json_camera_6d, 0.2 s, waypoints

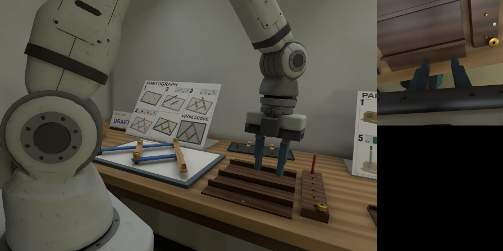R 175 92 489, -6 98 19, 82 16 -56, 36. Camera 1038, 5 -98 -18
{"arm": {"position": [0.175, 0.092, 0.489], "rotation": [0.575, -0.119, 0.809, 0.816, 0.155, -0.557], "gripper": 0.036}}

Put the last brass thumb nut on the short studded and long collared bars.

{"arm": {"position": [0.231, 0.105, 0.462], "rotation": [0.311, -0.151, 0.938, 0.949, 0.108, -0.297], "gripper": 0.036}}
